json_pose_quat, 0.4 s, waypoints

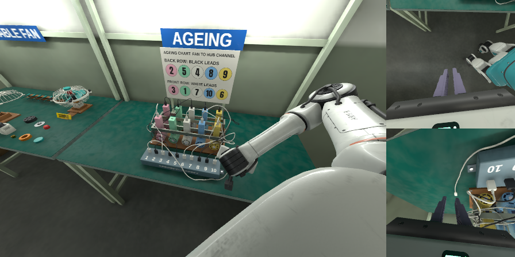R 335 -405 76, 31 -63 -71, 90 44 0, 28. L 330 292 341, 0 0 -100, -56 -83 0, 14. Base. Head -31 42. Camera 142 -43 565, 63 -39 -67, -52 -85 0
{"right": {"position": [0.335, -0.405, 0.076], "rotation": [0.321, 0.490, 0.785, -0.202], "gripper": 0.028}, "left": {"position": [0.330, 0.292, 0.341], "rotation": [0.000, 0.957, -0.290, 0.001], "gripper": 0.014}, "base": [0.000, 0.000, 0.000], "head": [-0.546, 0.734]}

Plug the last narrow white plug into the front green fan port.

{"right": {"position": [0.364, -0.435, 0.046], "rotation": [0.284, 0.331, 0.893, -0.111]}, "left": {"position": [0.329, 0.293, 0.341], "rotation": [0.000, 0.957, -0.291, 0.003]}, "head": [-0.563, 0.735]}
